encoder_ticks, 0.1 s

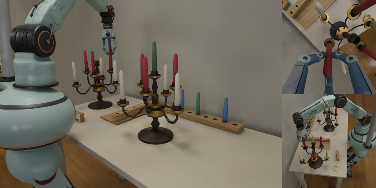R joints -29 39 68 -3 69 -83, 538 292 1067, 1 -1 -100, -39 92 -1, 15, tips 0 -17 147, 13 7 146, -12 7 147. Torso joints 313. Base. Camera -286 -898 1172, 65 71 -26, 73 -68 -3
1719,2494,2819,2014,2830,1101,15,0,-17,147,13,7,146,-12,7,147,313,0,0,2048

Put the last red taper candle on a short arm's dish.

1720,2496,2821,2013,2825,1101,0,0,-8,143,5,1,141,-3,0,142,313,0,0,2048
